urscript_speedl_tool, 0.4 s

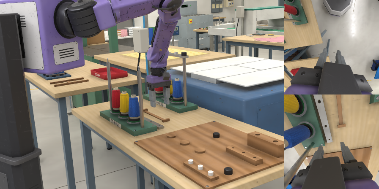R 51 433 1531, 0 100 0, 88 0 48, 58. L -473 173 1760, 0 100 0, -99 0 -14, 32. Base. Camera 534, -1 25 97, 100 6 0

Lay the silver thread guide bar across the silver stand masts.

speedl(in_tool([-0.005, 0.002, 0.072, 0.00, 0.00, 0.00]), a=5) # right
rq_move(99) # right
speedl(in_tool([0.000, 0.000, 0.000, 0.00, 0.00, 0.00]), a=5) # left
rq_move(169) # left
set_base([0.000, 0.000, 0.000])
